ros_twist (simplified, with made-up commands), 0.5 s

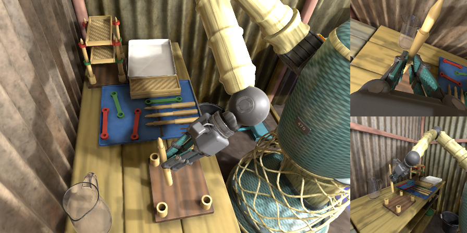R 655 1 237, 72 -10 -69, -13 -99 1, 14. Camera 792 303 766, -28 -61 -74, -93 38 4

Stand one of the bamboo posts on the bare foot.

twist: {linear: {x: 0.044, y: 0.067, z: -0.058}, angular: {x: -0.04, y: -0.18, z: 0.00}}
gripper: {position: 0.000}
